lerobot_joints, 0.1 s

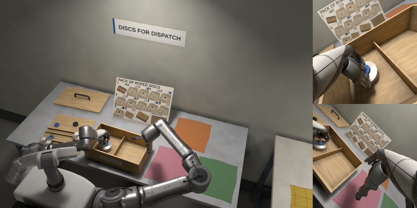R joints 68 74 -52 115 -107 70 -138, 575 -211 232, 0 0 -100, 95 30 0, 104, tips 9 -10 133, 25 112 135, 6 113 135, -11 113 131. L joints 38 38 -50 119 26 -81 68, 614 96 51, -2 -17 -98, -100 8 0, 18, tips 16 -27 122, 18 -73 124, 7 -48 70, -11 -46 62. Torso joints 690. Base. Camera -433 -581 1539, 70 23 -68, 33 -95 2
{"right_j1.pos": 67.6, "right_j2.pos": 73.6, "right_j3.pos": -51.8, "right_j4.pos": 114.8, "right_j5.pos": -107.3, "right_j6.pos": 69.5, "right_j7.pos": -138.4, "right_grip.pos": 100, "right_thumb_x.pos": 8.8, "right_thumb_y.pos": -10.0, "right_thumb_z.pos": 133.1, "right_index_x.pos": 24.9, "right_index_y.pos": 112.2, "right_index_z.pos": 134.9, "right_middle_x.pos": 6.5, "right_middle_y.pos": 112.7, "right_middle_z.pos": 135.3, "right_ring_x.pos": -11.4, "right_ring_y.pos": 113.1, "right_ring_z.pos": 131.3, "left_j1.pos": 38.0, "left_j2.pos": 37.8, "left_j3.pos": -49.7, "left_j4.pos": 118.7, "left_j5.pos": 25.5, "left_j6.pos": -81.2, "left_j7.pos": 68.1, "left_grip.pos": 17, "left_thumb_x.pos": 15.8, "left_thumb_y.pos": -26.7, "left_thumb_z.pos": 121.8, "left_index_x.pos": 17.8, "left_index_y.pos": -72.8, "left_index_z.pos": 124.0, "left_middle_x.pos": 6.6, "left_middle_y.pos": -48.1, "left_middle_z.pos": 69.9, "left_ring_x.pos": -10.8, "left_ring_y.pos": -45.9, "left_ring_z.pos": 62.0, "t1.pos": 689.9, "forward.pos": 0.0, "left.pos": 0.0, "turn_left.pos": 0.0}

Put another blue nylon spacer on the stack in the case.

{"right_j1.pos": 67.6, "right_j2.pos": 73.6, "right_j3.pos": -51.8, "right_j4.pos": 114.8, "right_j5.pos": -107.3, "right_j6.pos": 69.5, "right_j7.pos": -138.4, "right_grip.pos": 100, "right_thumb_x.pos": 8.8, "right_thumb_y.pos": -9.9, "right_thumb_z.pos": 133.1, "right_index_x.pos": 24.9, "right_index_y.pos": 112.2, "right_index_z.pos": 134.9, "right_middle_x.pos": 6.5, "right_middle_y.pos": 112.7, "right_middle_z.pos": 135.4, "right_ring_x.pos": -11.4, "right_ring_y.pos": 113.0, "right_ring_z.pos": 131.4, "left_j1.pos": 37.7, "left_j2.pos": 37.7, "left_j3.pos": -49.9, "left_j4.pos": 118.5, "left_j5.pos": 25.2, "left_j6.pos": -81.0, "left_j7.pos": 68.1, "left_grip.pos": 3, "left_thumb_x.pos": 15.7, "left_thumb_y.pos": -31.6, "left_thumb_z.pos": 120.2, "left_index_x.pos": 18.5, "left_index_y.pos": -67.6, "left_index_z.pos": 122.5, "left_middle_x.pos": 6.6, "left_middle_y.pos": -48.2, "left_middle_z.pos": 69.8, "left_ring_x.pos": -10.8, "left_ring_y.pos": -46.0, "left_ring_z.pos": 62.0, "t1.pos": 689.9, "forward.pos": -0.1, "left.pos": 0.1, "turn_left.pos": 0.0}
